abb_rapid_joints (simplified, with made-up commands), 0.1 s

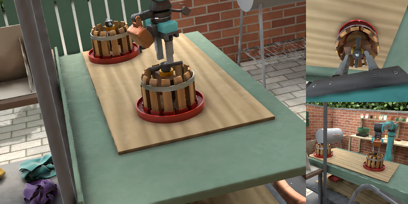R joints -18 1 92 0 86 -19, 640 188 185, 1 0 -100, -60 80 -1, 44. Base. Camera 521 1639 711, 11 -90 -42, -99 -6 -12
MoveAbsJ [-18.1,0.9,92.0,-0.2,86.5,-18.9], v10, fine, tool0;
g_MoveTo 44.4;
Set_base [0.0,0.0,0.0];

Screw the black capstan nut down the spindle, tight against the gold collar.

MoveAbsJ [-18.1,0.9,92.3,-0.2,86.2,-20.0], v20, fine, tool0;
